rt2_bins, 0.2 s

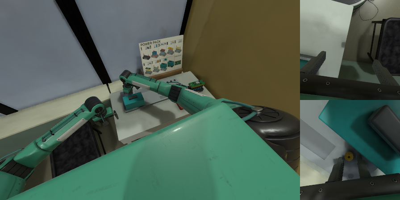R 665 -89 795, 0 0 -100, -75 66 0, 30. L 473 123 845, 0 0 -100, 0 100 0, 110. Base. Camera 120 -28 1495, 50 -23 -83, -41 -91 0

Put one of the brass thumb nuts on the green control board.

0 129 127 117 128 128 128 186 128 128 128 128 128 128 0 128 128 128
